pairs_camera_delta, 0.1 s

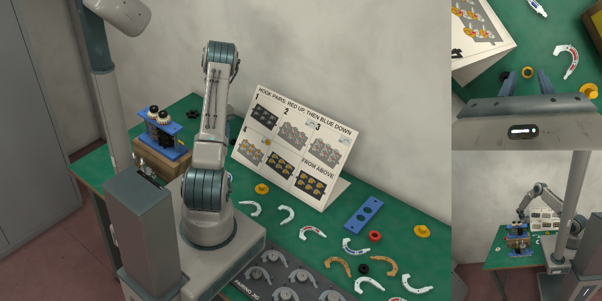R -18 -54 1725, 8 89 45, -96 20 -21, 43. Base. Camera 1971, -1 -75 -66

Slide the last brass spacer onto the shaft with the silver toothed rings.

position x=-1 y=+5 z=+5 rotation rx=+0.1 ry=+0.0 rz=+0.0 | base forward=+0 left=+0 turn_left=+0.0
